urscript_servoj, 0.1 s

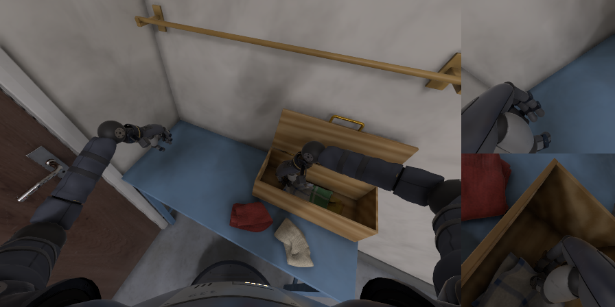R joints 55 49 -84 91 72 -56 -21, 476 -243 49, -17 -34 -93, 42 83 -38, 0, tips 14 43 122, 20 55 126, 4 53 125, -13 48 122, -28 50 110. L joints 27 39 -21 89 59 -59 -13, 604 273 158, 8 -14 -99, -88 45 -14, 24, tips 15 -27 124, 21 -66 125, 4 -66 126, -13 -66 122, -28 -69 109. Torso joints 771. Base. Head 0 52. Camera 125 0 715, 61 0 -79, 0 -100 0
servoj([0.9599, 0.8590, -1.4606, 1.5927, 1.2488, -0.9851, -0.3606]) # right
rq_move(255) # right
set_thumb([0.014, 0.043, 0.122]) # right
set_index([0.020, 0.055, 0.126]) # right
set_middle([0.004, 0.053, 0.125]) # right
set_ring([-0.013, 0.048, 0.122]) # right
set_little([-0.028, 0.050, 0.110]) # right
servoj([0.4632, 0.6836, -0.3618, 1.5466, 1.0257, -1.0216, -0.2310]) # left
rq_move(191) # left
set_thumb([0.015, -0.027, 0.124]) # left
set_index([0.021, -0.066, 0.125]) # left
set_middle([0.004, -0.066, 0.126]) # left
set_ring([-0.013, -0.066, 0.122]) # left
set_little([-0.028, -0.069, 0.109]) # left
set_torso([0.771])
set_base([0.000, 0.000, 0.0000])
set_head([-0.0001, 0.9092])

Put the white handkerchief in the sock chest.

servoj([0.9582, 0.8074, -1.4696, 1.5466, 1.2288, -0.9955, -0.3466]) # right
set_thumb([0.017, 0.061, 0.115]) # right
set_index([0.020, 0.041, 0.120]) # right
set_middle([0.005, 0.048, 0.123]) # right
rq_move(190) # left
set_thumb([0.015, -0.026, 0.125]) # left
set_index([0.021, -0.067, 0.126]) # left
set_middle([0.004, -0.067, 0.126]) # left
set_little([-0.028, -0.069, 0.110]) # left
set_base([0.000, 0.000, 0.0003])
